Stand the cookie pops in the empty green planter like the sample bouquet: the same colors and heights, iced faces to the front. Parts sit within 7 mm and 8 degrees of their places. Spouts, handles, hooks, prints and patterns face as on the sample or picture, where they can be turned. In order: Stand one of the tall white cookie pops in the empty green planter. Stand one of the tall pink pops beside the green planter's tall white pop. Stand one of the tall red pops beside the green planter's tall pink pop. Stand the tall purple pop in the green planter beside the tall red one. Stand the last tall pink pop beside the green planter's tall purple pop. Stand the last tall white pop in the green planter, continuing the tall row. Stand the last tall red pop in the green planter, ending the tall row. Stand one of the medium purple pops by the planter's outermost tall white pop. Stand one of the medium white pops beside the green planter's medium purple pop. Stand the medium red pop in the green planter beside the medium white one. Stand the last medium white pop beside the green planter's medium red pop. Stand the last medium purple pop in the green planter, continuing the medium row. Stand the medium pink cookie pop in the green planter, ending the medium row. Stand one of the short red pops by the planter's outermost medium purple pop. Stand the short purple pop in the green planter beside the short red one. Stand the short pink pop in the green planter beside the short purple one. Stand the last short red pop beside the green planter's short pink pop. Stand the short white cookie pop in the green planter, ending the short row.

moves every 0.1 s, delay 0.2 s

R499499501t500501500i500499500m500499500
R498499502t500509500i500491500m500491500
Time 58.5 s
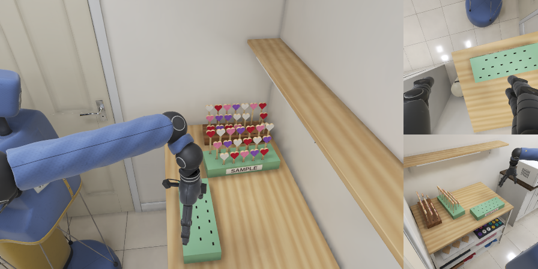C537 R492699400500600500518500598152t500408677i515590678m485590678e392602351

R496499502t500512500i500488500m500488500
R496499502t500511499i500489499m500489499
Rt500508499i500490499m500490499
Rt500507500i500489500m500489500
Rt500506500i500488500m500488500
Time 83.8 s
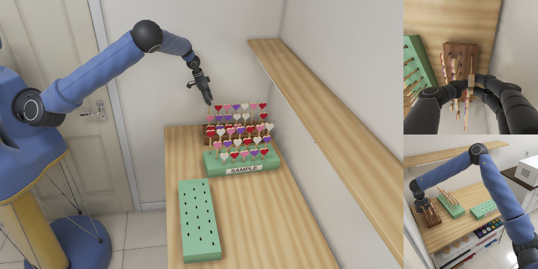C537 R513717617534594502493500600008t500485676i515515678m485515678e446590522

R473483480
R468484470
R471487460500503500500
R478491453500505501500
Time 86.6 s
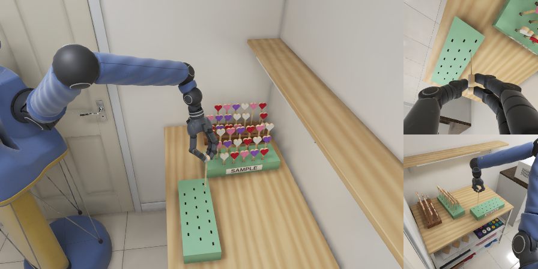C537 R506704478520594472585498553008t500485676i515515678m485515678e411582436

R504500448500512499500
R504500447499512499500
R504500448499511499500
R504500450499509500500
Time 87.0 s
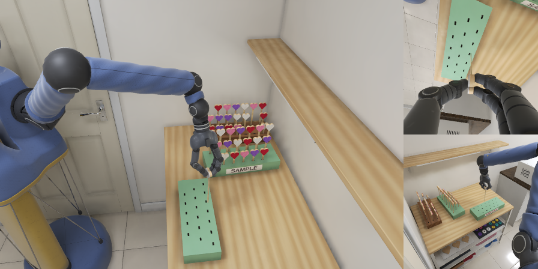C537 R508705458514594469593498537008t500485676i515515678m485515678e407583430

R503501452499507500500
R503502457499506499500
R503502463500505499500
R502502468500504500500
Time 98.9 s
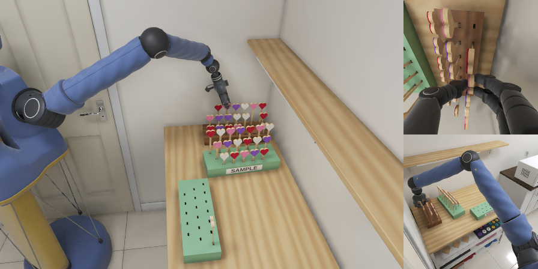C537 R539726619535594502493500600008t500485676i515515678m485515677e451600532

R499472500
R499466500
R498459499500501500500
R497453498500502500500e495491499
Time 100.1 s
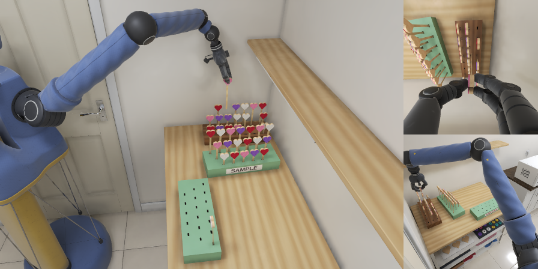C537 R536678609535594499504499600008t500485676i515515678m485515677e441582520

R489488449499509500500e492492467
R488490449499510500500e495498466
R489492449500511500500e494497469
R490493448499512500500e490494472
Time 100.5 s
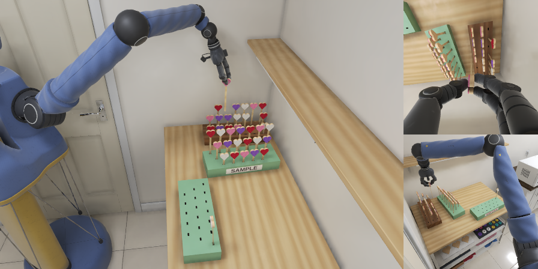C537 R532670588535594495515499599008t500485676i515515678m485515677e437577503

R490493448499512500500e485488478
R490495448499513500500e486490478
R491499448500514500500e487492480
R492505449500514501500e488493482
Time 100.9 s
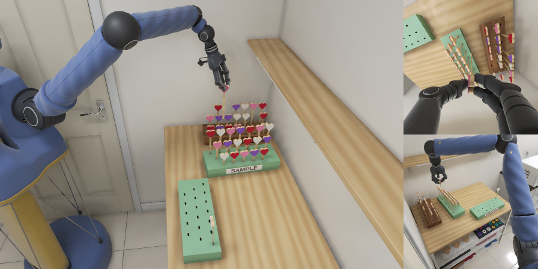C537 R528667565534594490532499595008t500485676i515515678m485515677e431573488

R492509449499514501500e493500480
R492510449499515500500e497505478
R492513449500515500500e492498484
R492513450500515500500e491497486
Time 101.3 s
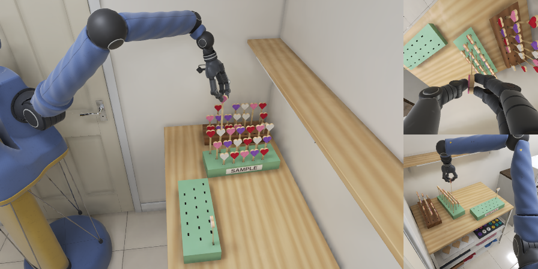C537 R526668545531594485548498588008t500485676i515515678m485515677e424570476

R491511451499516500500
R492512451499515500500
R493514451500515500500e499509479
R492515450500515500500e493498489
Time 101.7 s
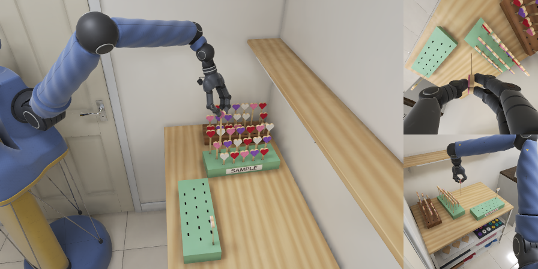C537 R522675520526594477569498572008t500485676i515515678m485515677e420570466

R492513450499514500500e492497491
R491512451499514499500e496505484
R492513451500513499500e499512479
R493514450500512500500e499513479
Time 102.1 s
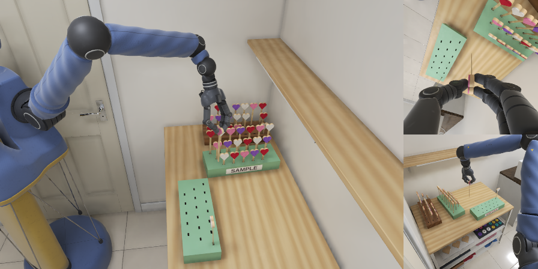C537 R520682497521594472584498555008t500485676i515515678m485515677e416570458

R493515450500512500500e499512480
R492514451499511500500
R492514451499510500500
R492515452500509500500
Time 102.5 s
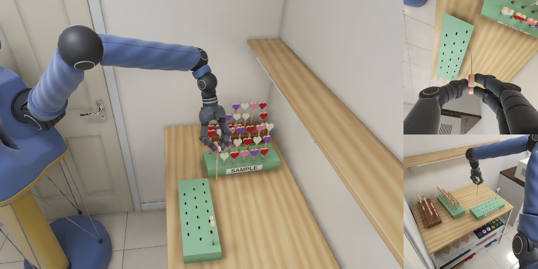C537 R517689475515594469593497538008t500485676i515515678m485515677e413574448

R492516451500508500500
R492516451499508500500
R492515455499507499500
R493514460500505499500e498510487
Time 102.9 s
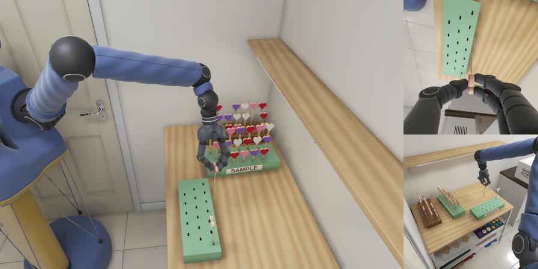C537 R514697454511594468597497525008t500485676i515515678m485515677e409578438

R494513465500504500500
R495512471499504500500
R496510478499503500500
R497509483500502500500
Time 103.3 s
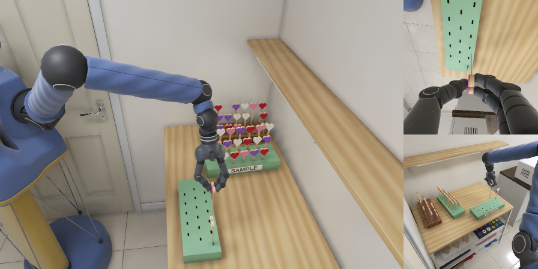C537 R512703437508594467599497517008t500485676i515515678m485515677e406581432

R497507490
R497504495
R498501499
hold
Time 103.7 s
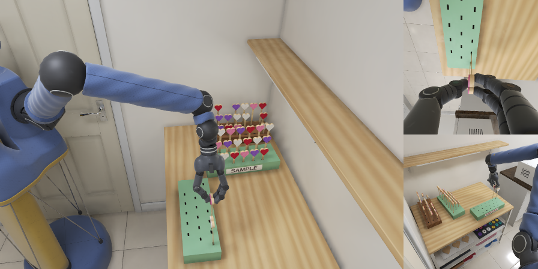C537 R510709427507594467599498513008t500485676i515515678m485515677e406584429

hold
R499498500
hold
hold
hold
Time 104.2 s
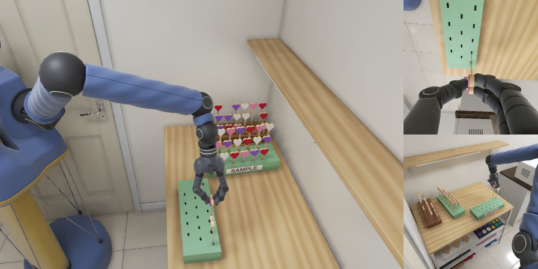C537 R510710426507594466599497513008t500485676i515515678m485515677e406584428

R500499501
hold
hold
hold
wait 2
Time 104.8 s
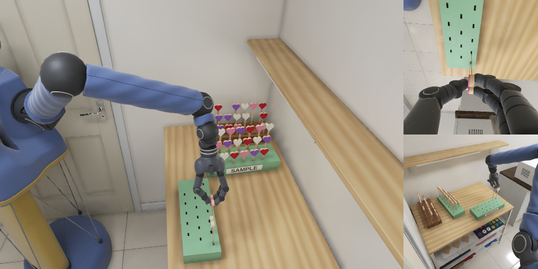C537 R511710427507594466599498513008t500485676i515515678m485515677e406584429

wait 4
R498503501
R498508501
R498509501
R499508500
R499509500
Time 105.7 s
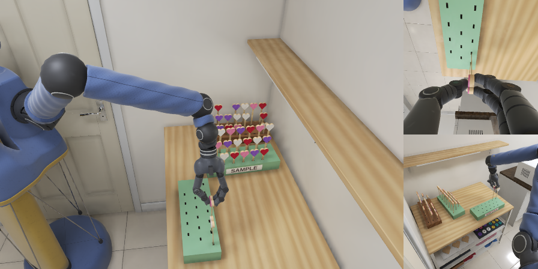C537 R510712427507594466599497513008t500485676i515515678m485515677e407585428

R499510500500501500500
R500513500
R500515500
R498514500501500499500
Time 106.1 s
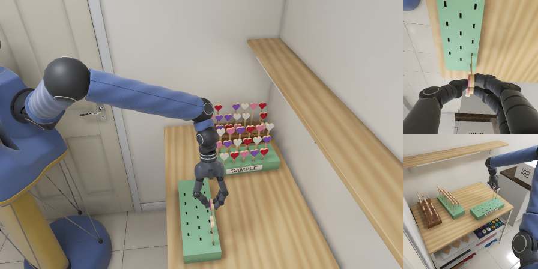C537 R510717427506594466599498512008t500485676i515515678m485515677e409587427

R497511500
R497505500
hold
R499499500
